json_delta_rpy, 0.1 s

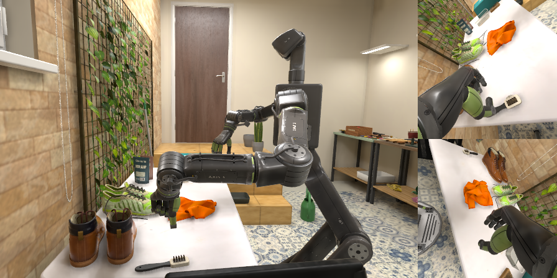R 350 -124 195, -4 -8 -100, 49 87 -9, 40, tips 15 19 124, 21 74 125, 4 74 126, -13 75 121, -28 77 109. L 362 508 118, 1 -1 -100, -56 83 -1, 17, tips 17 -24 106, 17 -70 107, 6 -44 75, -10 -40 66, -21 -39 59. Base. Camera 60 1164 467, 28 -95 -13, -96 -28 2

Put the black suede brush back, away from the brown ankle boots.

{"left": {"position": {"x": 2.3, "y": 9.4, "z": -20.3}}}
